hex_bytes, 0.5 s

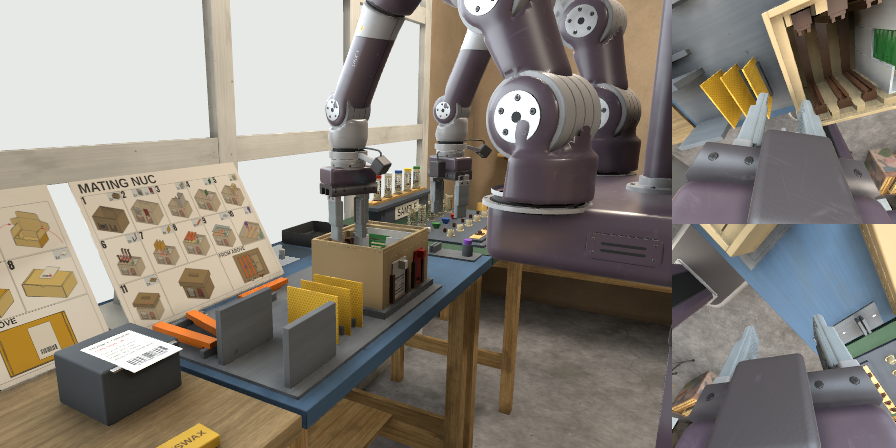R 257 224 1167, 0 100 0, -47 0 88, 70. L 22 221 939, 0 100 0, 88 -1 47, 40. Base. Camera 379, 0 21 98, 100 1 0

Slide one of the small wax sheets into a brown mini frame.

80080080080080080040A6CE6447F07E68133B4937800800800
